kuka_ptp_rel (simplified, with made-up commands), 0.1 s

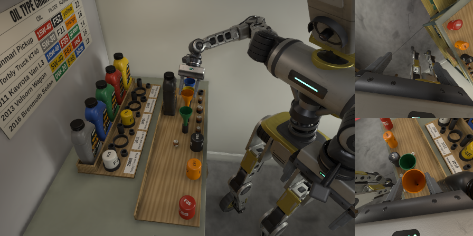R joints 103 135 -116 125 -72 58 -62, 239 -405 177, 48 44 -76, 68 -73 0, 55. L joints 107 59 -82 124 -69 104 -112, 333 216 354, 0 0 -100, 0 -100 0, 110. Torso joints 481. Base. Camera 690 278 812, -36 -62 -69, -86 50 0

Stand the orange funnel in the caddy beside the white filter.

R: PTP_REL {A1 -0.42, A2 -0.78, A3 2.37, A4 0.62, A5 0.76, A6 0.29, A7 2.83}
R: GRIP(51.4)
L: PTP_REL {A1 -0.01, A2 -0.05, A3 -0.01, A4 -0.06, A5 -0.01, A6 0.01, A7 -0.01}
